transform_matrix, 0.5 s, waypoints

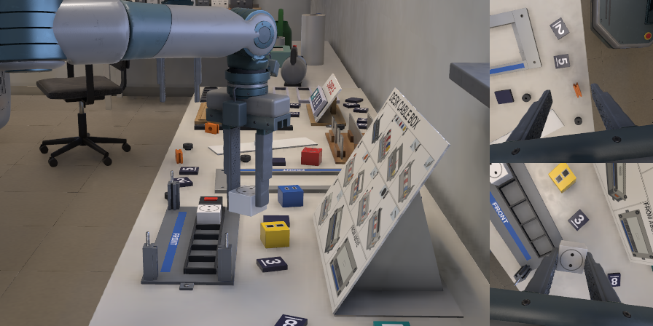R 678 -261 142, 1 -1 -100, 88 -47 1, 44. L 441 338 176, 1 0 -100, -99 -11 -1, 70. Base. Camera 818 -1407 533, -12 95 -28, 99 13 0
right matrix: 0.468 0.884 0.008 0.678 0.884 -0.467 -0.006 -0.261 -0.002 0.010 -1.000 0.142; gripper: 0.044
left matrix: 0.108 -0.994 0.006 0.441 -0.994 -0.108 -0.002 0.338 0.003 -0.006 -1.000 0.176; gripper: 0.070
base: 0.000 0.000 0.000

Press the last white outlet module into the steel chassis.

right matrix: -0.080 0.997 -0.002 0.590 0.997 0.080 -0.007 -0.154 -0.007 -0.003 -1.000 0.081; gripper: 0.034
left matrix: 0.109 -0.994 0.003 0.441 -0.994 -0.109 0.006 0.339 -0.006 -0.004 -1.000 0.176
